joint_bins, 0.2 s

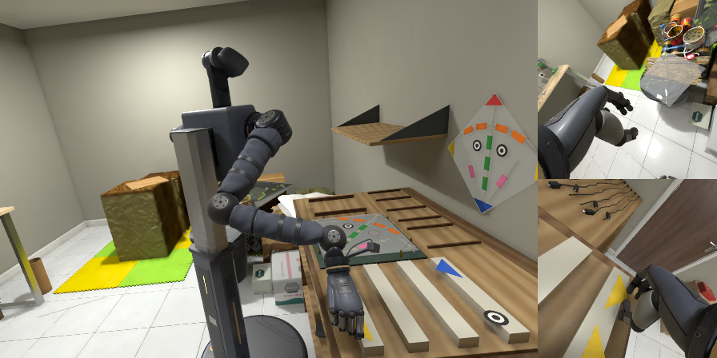R joints -57 -1 63 106 8 -71 89, -150 -593 877, -3 -3 -100, -76 -65 4, 5, tips 18 32 106, 18 60 108, 7 43 69, -9 41 61, -22 40 55. L joints 69 77 -83 122 53 -108 134, 400 438 1064, 0 0 -100, 0 -100 0, 33, tips 15 -23 125, 24 -71 126, 6 -71 125, -10 -40 66, -21 -39 59. Torso joints 841. Base. Camera -640 -823 1427, 71 65 -27, 65 -76 -11

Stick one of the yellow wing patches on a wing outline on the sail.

126 127 130 132 130 126 127 11 128 128 128 128 128 128 128 128 128 127 128 128 129 127 129 128 128 128 127 128 129 127 87 128 128 128 128 128 128 128 128 128 128 128 128 128 128 128 128 128 128 128
